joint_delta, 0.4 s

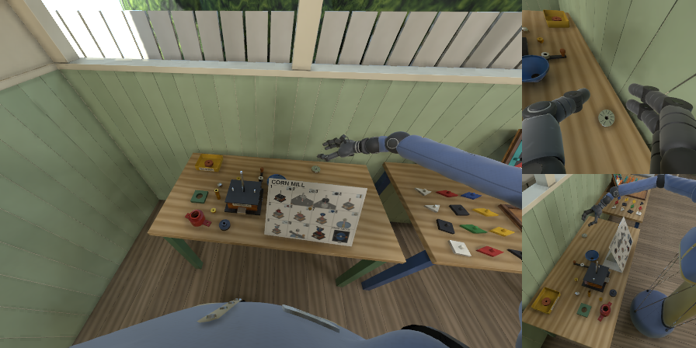R joints 68 56 -84 88 -28 11 145, 948 -275 959, 48 65 -59, 86 -49 15, 64, tips 0 -44 176, 15 42 178, -15 42 178. Torso joints 800. Base. Camera 136 -1 1615, 67 8 -74, 11 -99 -1

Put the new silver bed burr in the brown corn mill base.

R477479500461515511479499t500499501i500499500m500501500 B500500500
